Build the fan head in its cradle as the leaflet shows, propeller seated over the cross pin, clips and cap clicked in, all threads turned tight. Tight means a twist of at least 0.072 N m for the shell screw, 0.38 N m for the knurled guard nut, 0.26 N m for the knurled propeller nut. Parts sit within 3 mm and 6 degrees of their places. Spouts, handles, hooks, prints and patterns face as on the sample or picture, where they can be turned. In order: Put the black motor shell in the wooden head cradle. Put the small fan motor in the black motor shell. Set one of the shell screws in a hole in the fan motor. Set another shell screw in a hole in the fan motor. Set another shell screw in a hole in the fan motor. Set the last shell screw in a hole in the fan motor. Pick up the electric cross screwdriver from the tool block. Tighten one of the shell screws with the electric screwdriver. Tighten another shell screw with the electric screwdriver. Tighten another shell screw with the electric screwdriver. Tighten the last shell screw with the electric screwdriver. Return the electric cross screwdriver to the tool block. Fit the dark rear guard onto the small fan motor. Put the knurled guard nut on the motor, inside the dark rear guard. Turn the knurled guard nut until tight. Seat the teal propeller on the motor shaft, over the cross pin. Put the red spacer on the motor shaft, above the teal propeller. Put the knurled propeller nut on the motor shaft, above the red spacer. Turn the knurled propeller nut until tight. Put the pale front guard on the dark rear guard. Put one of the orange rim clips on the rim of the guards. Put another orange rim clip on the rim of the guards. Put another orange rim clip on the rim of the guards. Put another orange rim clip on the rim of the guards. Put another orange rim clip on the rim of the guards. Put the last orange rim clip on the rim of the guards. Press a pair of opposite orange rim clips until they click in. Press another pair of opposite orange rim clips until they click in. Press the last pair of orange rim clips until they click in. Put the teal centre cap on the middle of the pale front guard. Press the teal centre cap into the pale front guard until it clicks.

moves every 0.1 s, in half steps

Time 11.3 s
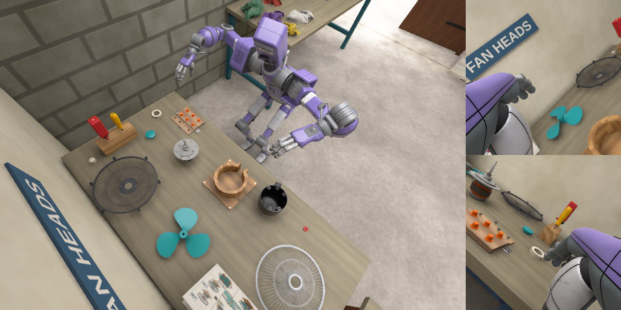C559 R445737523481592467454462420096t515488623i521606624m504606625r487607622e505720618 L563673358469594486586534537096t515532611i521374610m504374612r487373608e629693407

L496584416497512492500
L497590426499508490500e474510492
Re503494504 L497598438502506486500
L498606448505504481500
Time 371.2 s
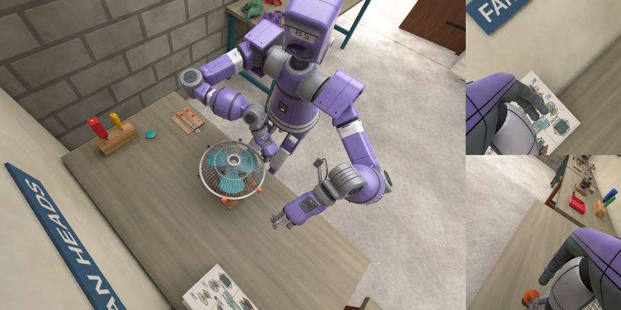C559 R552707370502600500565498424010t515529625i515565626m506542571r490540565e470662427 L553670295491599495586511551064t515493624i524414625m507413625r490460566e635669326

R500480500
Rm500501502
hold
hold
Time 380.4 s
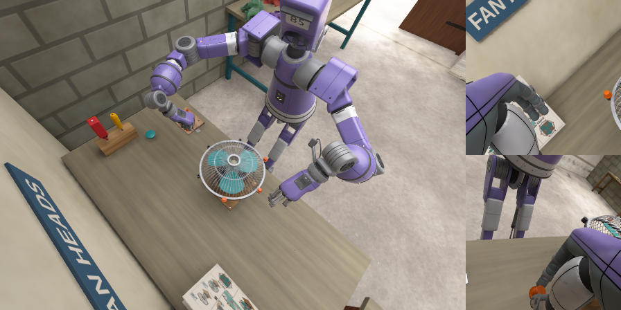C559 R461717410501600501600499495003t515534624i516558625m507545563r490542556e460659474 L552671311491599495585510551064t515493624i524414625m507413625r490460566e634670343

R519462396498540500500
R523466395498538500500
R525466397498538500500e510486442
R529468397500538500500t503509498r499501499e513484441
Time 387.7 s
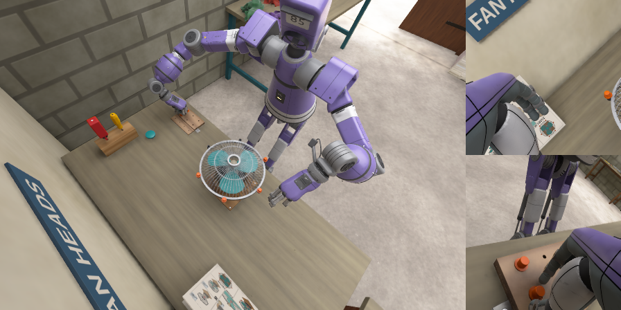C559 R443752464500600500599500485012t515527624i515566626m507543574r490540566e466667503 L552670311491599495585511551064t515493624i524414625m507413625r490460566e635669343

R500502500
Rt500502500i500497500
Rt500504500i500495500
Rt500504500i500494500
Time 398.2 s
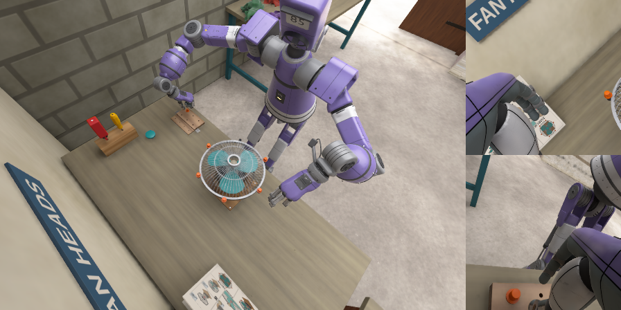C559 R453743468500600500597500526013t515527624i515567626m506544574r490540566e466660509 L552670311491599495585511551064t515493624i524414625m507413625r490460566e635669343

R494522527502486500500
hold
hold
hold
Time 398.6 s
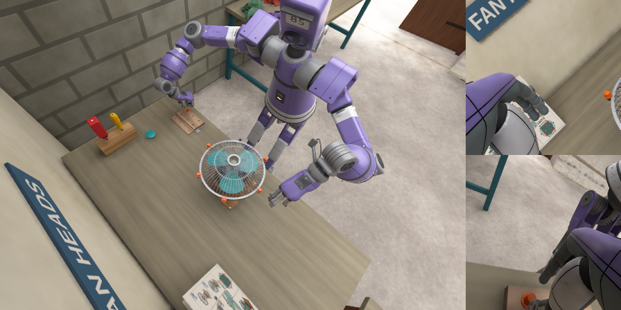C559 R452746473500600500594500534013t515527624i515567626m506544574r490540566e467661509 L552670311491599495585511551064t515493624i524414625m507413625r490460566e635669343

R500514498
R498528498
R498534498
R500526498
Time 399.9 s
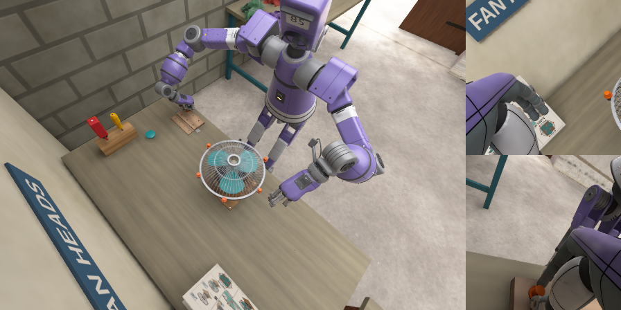C559 R451753472500600500594500534005t515532624i516559626m506544574r490540566e466664506 L552670311491599495585511551064t515493624i524414625m507413625r490460566e635669343

Rt500500499i500499500
Rt500504499i500495498m500500499r500500499
R500498500t501508498i501492497m500500497r500500497
R500484500
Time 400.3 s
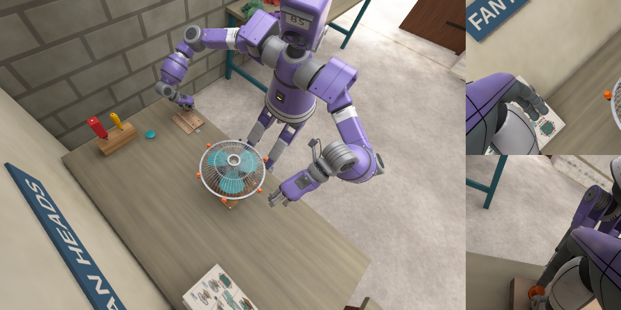C559 R452752472500600500594500534003t515533624i516557625m506544572r490541564e466664506 L552670311491599495585511551064t515493624i524414625m507413625r490460566e635669343

R500470500t501509498m500500497r500500497
R500474500m500500497r500500497
Ri501492497m500500497
Rm500500497r500500497
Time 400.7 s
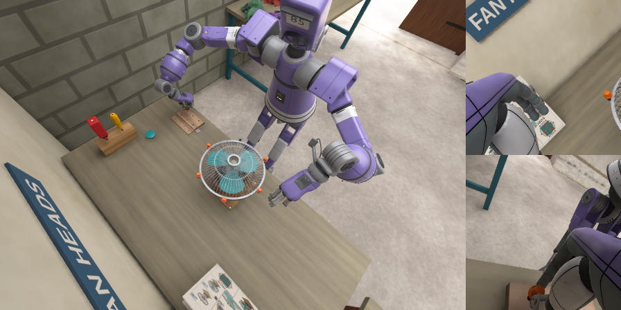C559 R452748472500600500594500534003t515533624i516557625m506544569r490541561e467662508 L552670311491599495585511551064t515493624i524414625m507413625r490460566e635669343

hold
R503498495m500500497r500501497
R521484477
R541468451500502500500
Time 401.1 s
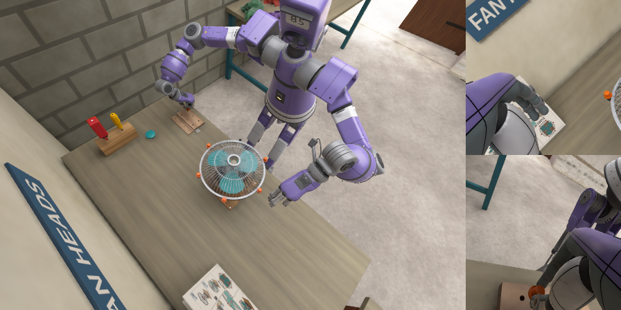C559 R454746469500600500594500534003t515533624i516557625m506545566r490541558e467662508 L552670312491599495585511551064t515493624i524414625m507413625r490460566e635669343

R559458433500504500500m500500497r500501498
R569456423500506500500e492490485
R574454416500506498500
R574454416500506498500
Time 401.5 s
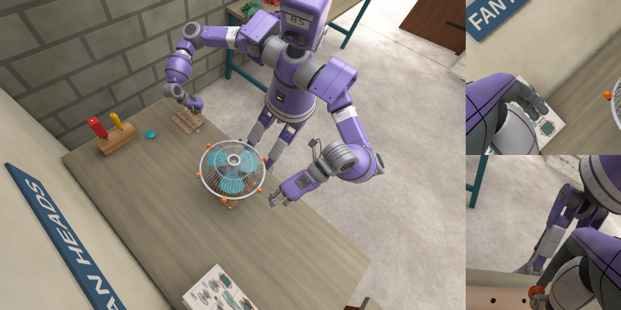C559 R468737454500600501595500531003t515533624i516557625m507545563r490542556e465660506 L552670311491599495585511551064t515493624i524414625m507413625r490460566e635669343

R573456418500504498500
R575454418500504498500
R575454418500506498500
R575454420500506498500e487500443
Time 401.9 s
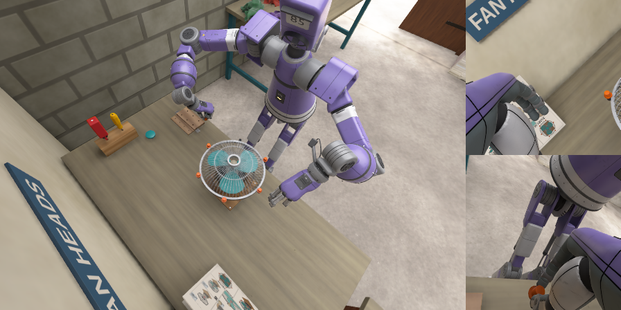C559 R483728437500600501596500527003t515533624i516557625m507545563r490542556e463662497 L552670311491599495585511551064t515493624i524414625m507413625r490460566e635669343

R577454420500506498500e488498435
R577454422500506500500e490498431
R577454422
R580452423500504498500
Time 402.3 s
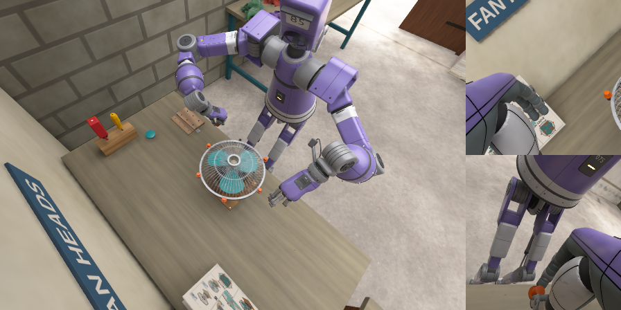C559 R499718421500600501597500524003t515533624i516557625m507545563r490542556e461661483 L552670311491599495585511551064t515493624i524414625m507413625r490460566e634669343

R578452426500506498500
R580452425500506498500e505492414
R580456425500506498500e511488409
R578462424
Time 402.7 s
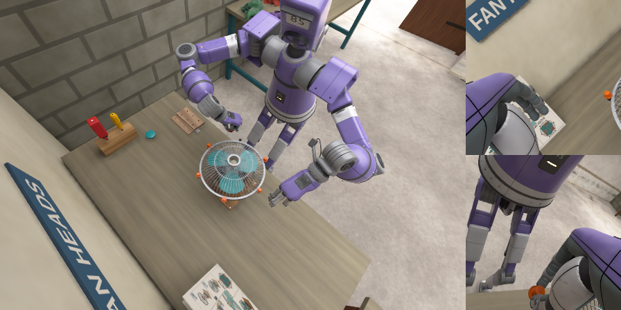C559 R516709405501600501598499520003t515533624i516557625m507545563r490542556e462660465 L552670311491599495585511551064t515493624i524414625m507413625r490460566e635669343

R569478433498504500500
R553492450498504500500
R530500471
R511502490
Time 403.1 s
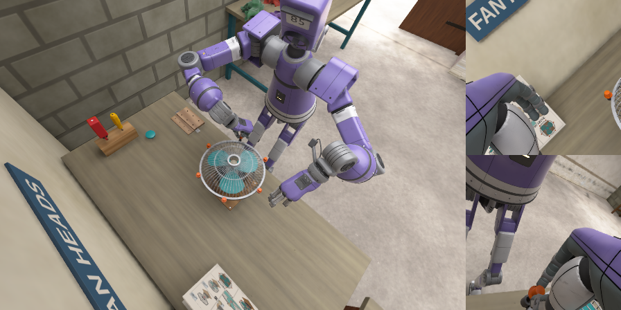C559 R525707397501600501598499518003t515533624i516557625m507545563r490542556e466660452 L552670311491599495585511551064t515493624i524414625m507413625r490460566e635669343

hold
hold
hold
hold
R498506498
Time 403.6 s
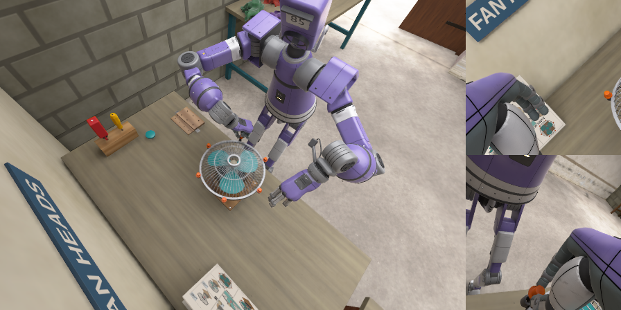C559 R525707396501600501598499518003t515533624i516557625m507545563r490542556e466661452 L552670311491599495585511551064t515493624i524414625m507413625r490460566e635669343

R498512498502500500500
R500516498
R500514500
R500514500
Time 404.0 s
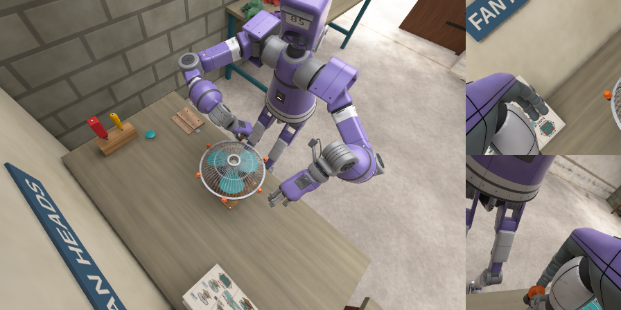C559 R525710396501600502598499518003t515533624i516557625m507545563r490542556e466662451 L552670311491599495585511551064t515493624i524414625m507413625r490460566e635669343

R500512500
R500508500
hold
hold
Rt500506498i501494498r500501500 L475514506501506504500
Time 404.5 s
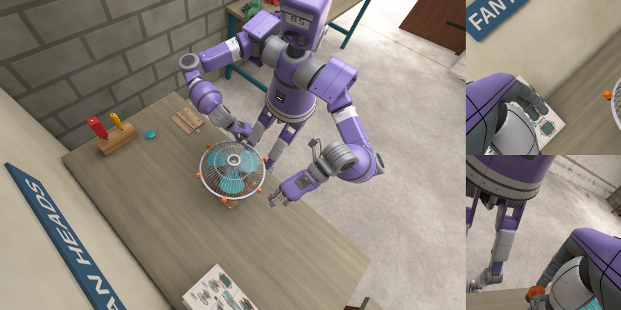C559 R525711396501600501598499518003t515533624i516557625m507545563r490542556e466663452 L552670311491599495585511551064t515493624i524414625m507413625r490460566e635669343

Rt500502499i500498499r500501500 L449528512499514506500
Rt500499500i500501500r500499500 L428544517499522510500
R500496500t500499500i500501500r500499500 L422548518499524510500
R500480500502504500500t500498500i500502500 L420554520502524512500
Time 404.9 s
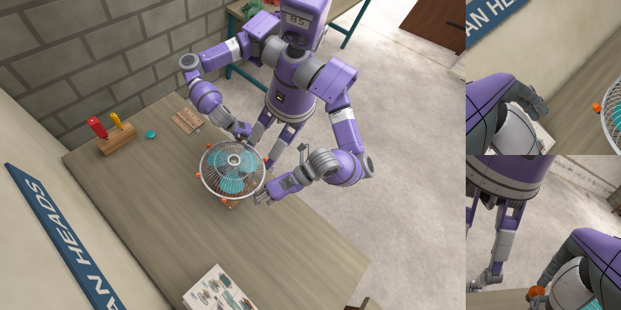C559 R524711396501600502598499518005t515532624i516559625m507545563r490542556e466663451 L541677314485599496590515541064t515493624i524414625m507413625r490460566e627676343

R500464500502508498500t500498500i499502500e493478505 L418554520502524512500
R498464498503518493500t500497500i499503500 L416554519502524512500
R498478498504528489500t500499500i499504500m500499503r500499503 L416550519502524512500
R496488501504534487500m500499507r500499505 L416552519502524512500
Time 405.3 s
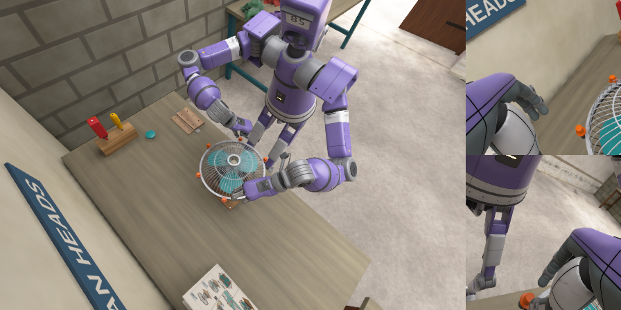C559 R525705396505600503600495506009t515529624i515562625m507544564r490542557e465660454 L522689318477597501595523524064t515493624i524414625m507413625r490460566e616684345

R496488501502534486500m500500505r500500506 L420552518504522512500
R498488500502536486500i500501500m500500503r500499506 L436550516503520510500
R498490500502534488500m500500502r500499505 L459542510501514508500
R498490502502534488500 L479528505501508506500
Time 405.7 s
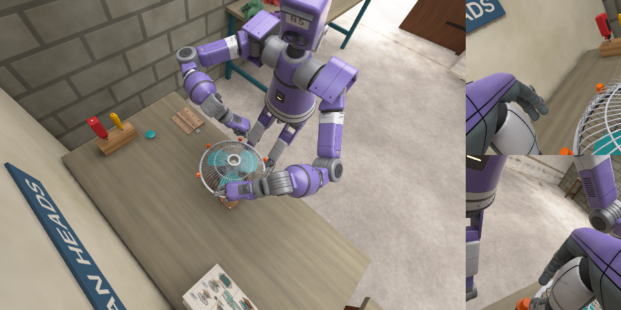C559 R524703396515599503597485482009t515530624i515564625m507543569r490540564e463662462 L508699322471595507595528511064t515493624i524414625m507413625r490460566e607689347

R498490502500534486500m500500502e491500548
R496488501498534486500m500500502
R496490503498534486500m500500502
R494494503498536486500m500500502
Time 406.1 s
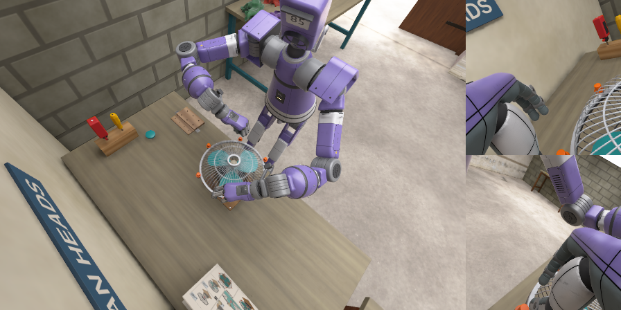C559 R524700396525597497588476459009t515530624i515565625m507543571r490540566e461662472 L507700322470595508595530510064t515493624i524414625m507413625r490460566e606690348

R494498503498532486500m499500502
R496498503499520490500m499500502
R498500500499508496500
hold
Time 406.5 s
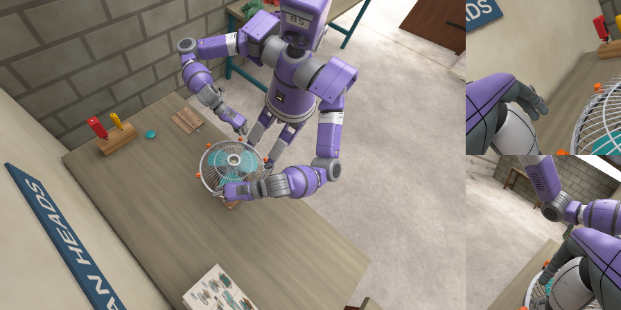C559 R524700397530595492579470446009t515530624i515565625m506543573r490540566e461663479 L507700322470595508595530510064t515493624i524414625m507413625r490460566e606690348

hold
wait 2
Lt504497501i500496500
Lt529482499i501484498m500490501r500501507
Lt551458487i502461487m499467498r498492533
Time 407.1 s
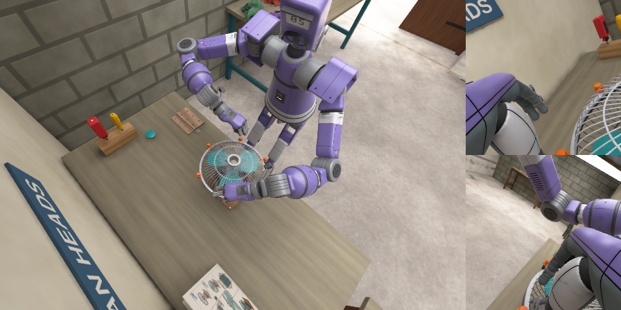C559 R524700396530595492579471446009t515530624i515565625m506543574r490540566e461663479 L507700322470595508595530510064t518492625i524412625m507413625r490460566e606690348

Lt550436469i502453477m498446486r495451553
Lt521427456i502463477m498451481r492406531
Lt491441461i501481485m498471483r491405497
Lt482467478i500492492r498441477
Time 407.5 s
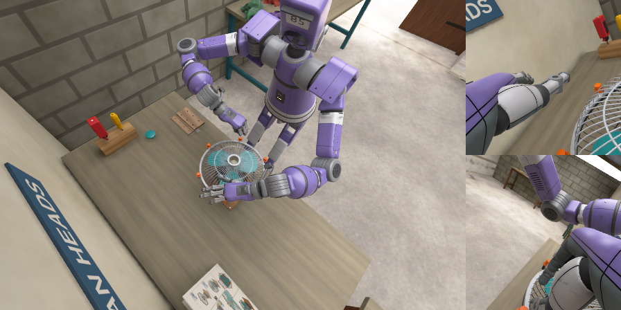C559 R524700396530595492579471446009t515530624i515565625m506543574r490540566e461663479 L507700322470595508595530510038t571410582i527360601m505354609r482375614e606690348

Lt490491495i499501501m500498498
Lt497506505i493522518m499520512r502505503
Lt494521512i490554529m499567516r503549522
Lt483534511i492580522m501597484r506591502
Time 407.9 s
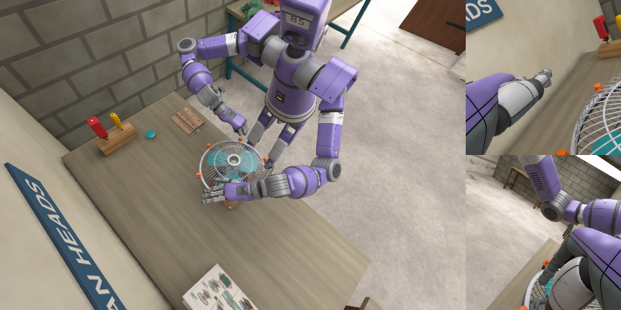C559 R524700396530595492579471446009t515530624i515565625m506543574r490540566e461663479 L507700322470595508595530510012t557407583i520381617m503378622r483371611e606690348

Lt470543501i497570507m503579458r507589463
Lt471536493i501543497m502537457r506553451
Lt481523494i501515497m501508479
Lt492510497i500504499
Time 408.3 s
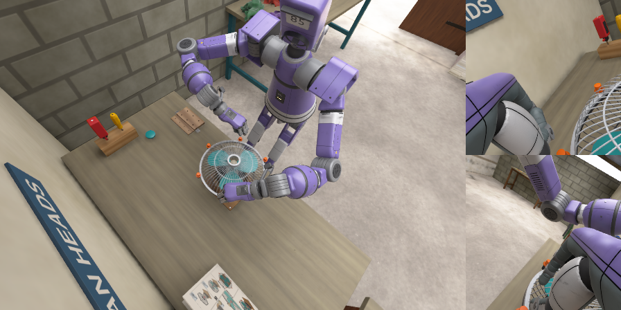C559 R524700396530595492579471446009t515530624i515565625m506543574r490540566e461663479 L507700322470595508595530510000t526451582i517449625m506456580r490460573e606690348

Li500504499m500500495r500500494
Rt504501500i500504501m500500502 Lt497503498i501504499
Rt527512498i499523501m500500514r500499507 Lt498502499i500502500r500499496
Rt546531485i502551492m498529545r498508533
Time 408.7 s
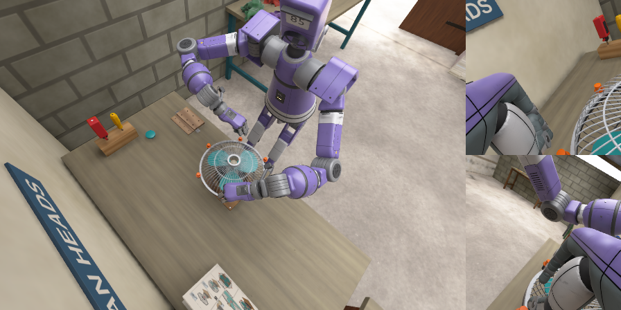C559 R524700396530595492579471446010t517530624i515567626m506543575r490540566e461663479 L507700322470595508595530510000t522455581i517452625m506456575r490460568e606690348

Rt546549469i507566477m497581544r495549553 Lt499500500
Rt522556458i509551474m496601515r492593532
Rt496547462i509528479m501577487r493590502
Rt488528477i506510490r499554482
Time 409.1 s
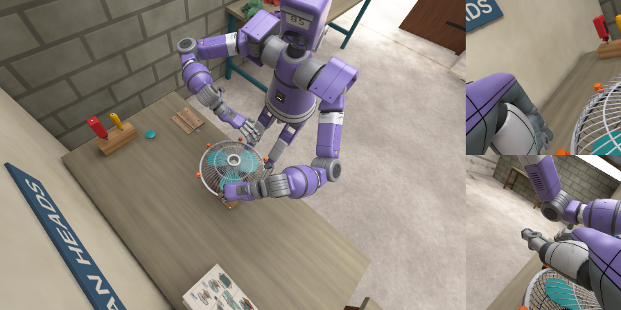C559 R524700396530595492579471446032t567592583i523638602m502639614r482622615e461663479 L507700322470595508595530510000t521456581i517453624m506456575r490460566e606690348

Rt492509493i502500500m502508494
Rt499494505i494477519m500479512r501495504
Rt495479513i491445529m499431514r502457517
Rt484466512i492420522m501404481r505414498
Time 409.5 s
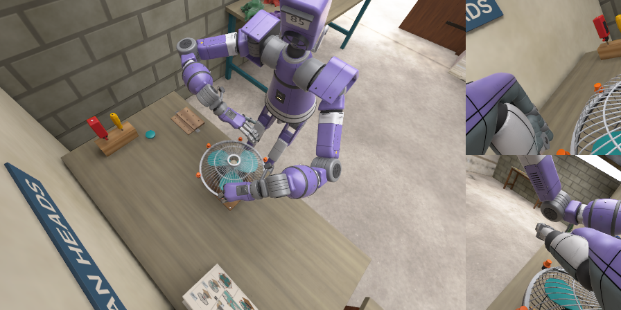C559 R524700396530595492579471446018t559598579i522629611m504634617r483634608e461663479 L507700322470595508595530510000t521456581i517453624m506456575r490460566e606690348

Rt471457503i498430506m502424455r507415461
Rt471463494i500459497m502466459r505448450
Rt480476494i501486497m501493482
Rt489487497i500499500m501498493
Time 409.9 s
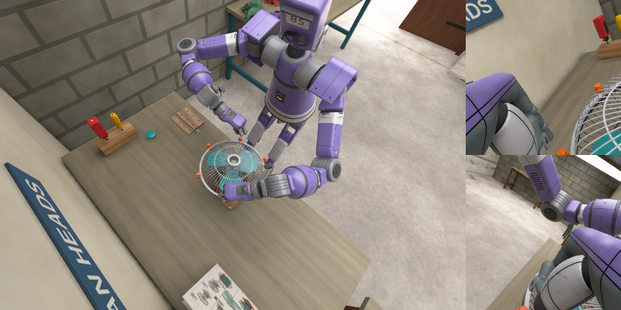C559 R524700396530595492579471446000t531553585i518546624m506544581r490540575e461663479 L507700322470595508595530510000t521456581i517453624m506456575r490460566e606690348

Rt493495497i500502500m500500494r500500494
R502510500t495497497i499502500 L500510500
R502526500t499498499i500499499m500500498 L500526500
R500538502t497498498i500499500 L500538500
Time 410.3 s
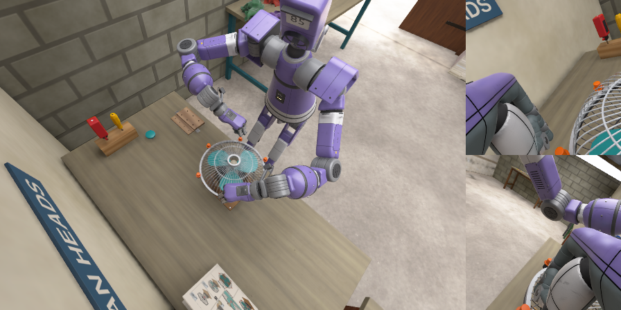C559 R524701396530595492579471446000t524546583i517547624m506544574r490540567e461664479 L507701322470595508595530510000t521456581i517453624m506456575r490460566e607691349

R500538502 L500538500
R498530500t498500498 L500530500
R500522500i500501500 L500524500
R500516500i500502501 L498516500
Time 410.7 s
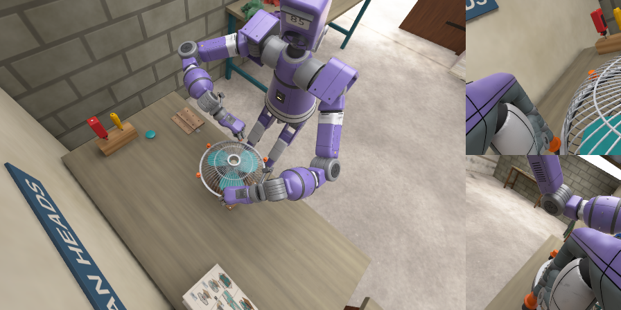C559 R524708397530595492579471446000t521544580i518546624m506543574r490540567e462667479 L507709322470595508595530510000t521456581i517453624m506456575r490460566e607693350

R500514500i500501501e500498498 L500516500
R500514500i499502501 L500520500i500498501
R500516500i500501500 L500524500
R500518500i499502501 L500526500
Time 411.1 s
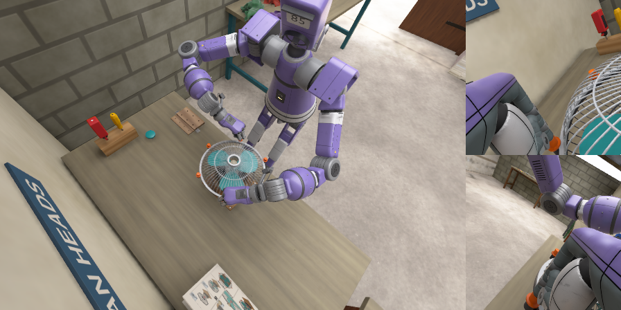C559 R524709397530595492579470446000t521544580i518546624m506543574r490540567e462667479 L507709322468595507595531510000t521456581i518453624m506456575r490460566e607694351

R498518498 L500528500
Ri500501500
Ri500502501
Ri500501501 Li499498501
R498520500 L500530500
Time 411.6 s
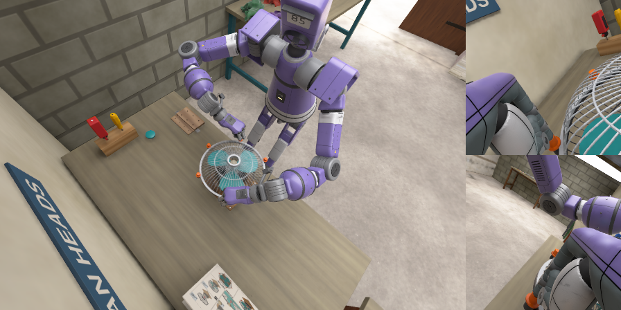C559 R524709397531595491579470447000t521544580i518546624m506543574r490540567e462667479 L507709322468594507594532510000t521456581i517453624m506456575r490460566e608694351

R498524500i499503501 L500532500
R498526500i499504501 L498536500
R498530498i499505501 L498540500i499497501
R498532498 L498542500
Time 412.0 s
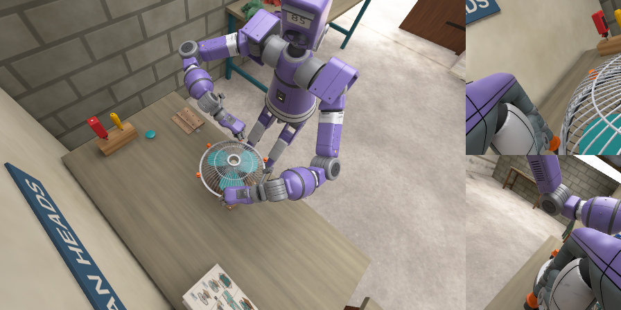C559 R524709397531595491579469447000t521544580i518546624m506543574r490540567e462667479 L507709322467594507594532510000t521456581i517453624m506456575r490460566e608694351

R498534498i499507502 L500544500
Ri498509503 L498546498
Ri499504502
Ri498509503
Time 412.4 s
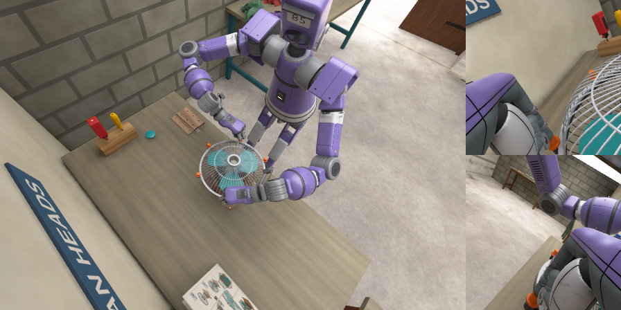C559 R524709397531595491579469447000t521544580i517547623m506543574r490540567e462668479 L507709322466594507594533510000t521456581i517452625m506456575r490460566e608694351

Ri499503501
Ri499505501
R495502493500500500500 L495506493500500500500
Ri500500501
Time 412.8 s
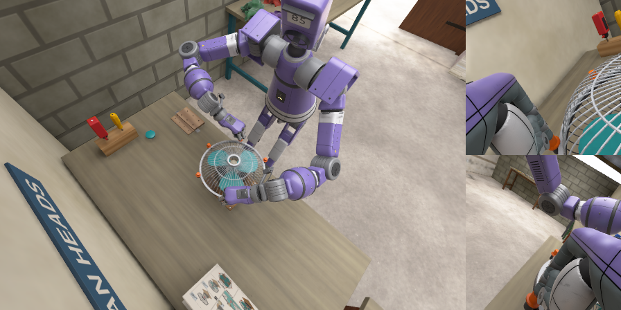C559 R524709397531595491579469447000t521544580i517548623m506543574r490540567e462668480 L507709322466594507594533510000t521456581i517452625m506456575r490460566e608694351

hold
Ri501495499 Li499497501
Ri501495498
R500506498i500497498
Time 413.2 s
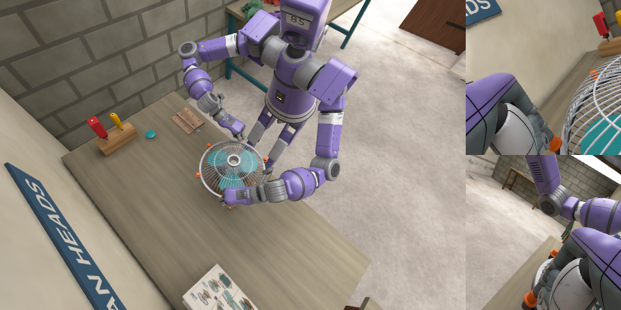C559 R524709396531595490579469447000t521544580i518546624m506543574r490540567e462668479 L507709321466594507594534510000t521456581i517453624m506456575r490460566e608695351

L500510498
R498508500 L500512500
R498510500i500501500 L500514500
R498510500502500500500 L498516498
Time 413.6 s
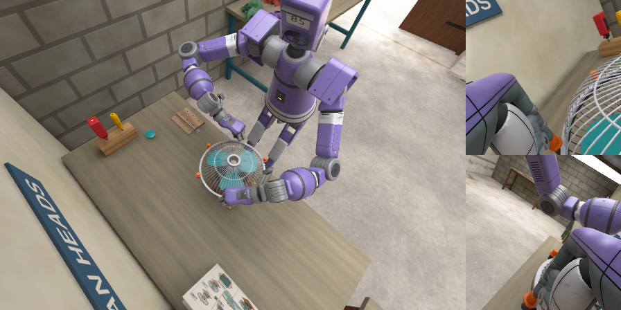C559 R524709396531595490579469447000t521544580i518545623m506543574r490540567e462668479 L507709321465594507594534510000t521456581i517452625m506456575r490460566e608694351

R498512500i500497499 L498518498502500498500
Ri499500500 Li499497501
Ri501494498
Ri500497499
Ri501496498
Ri501493497
hold
R498514500i501494497 L498522498
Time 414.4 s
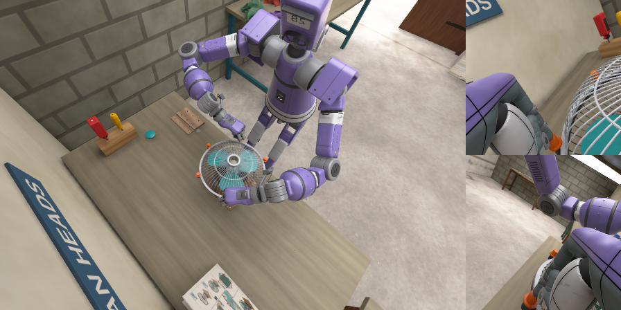C559 R524709396531594490578469447000t521544580i518544623m506543574r490540567e462668479 L507709321465593507593534510000t521456581i517452625m506456575r490460566e608694351

Ri502492496 L498524498
R496516501i502492496
R496518503i501491496 L500526498
Ri499491496 L500528498
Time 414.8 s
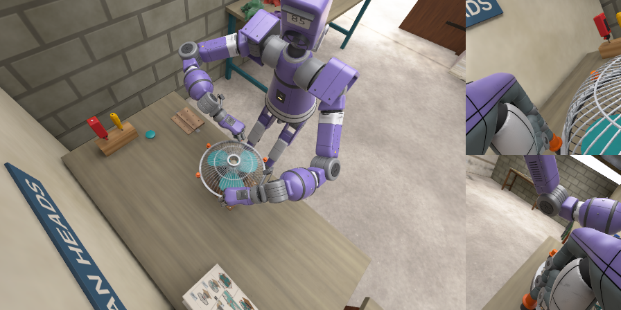C559 R524709396532594490578468447000t521544580i520539621m506543574r490540567e463668479 L507709321465593507593535510000t521456581i517452625m506456575r490460566e608695351

Ri499495498
Ri502493496 L498528498i499497501
Ri501496498
Ri500498498
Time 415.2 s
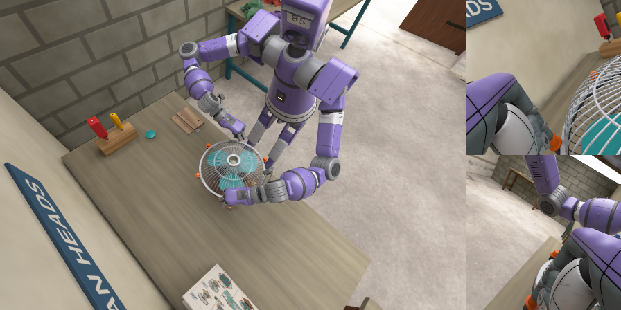C559 R524709396532594491579469447000t521543580i519538620m506543574r490540567e463668479 L507709321464593507593535510000t521456581i517452625m506456575r490460566e608695352

Ri501497498
R494520499i500498499 L496530499
Ri499500500 L496532499
R494522499i499501500 L498534500
L498536500
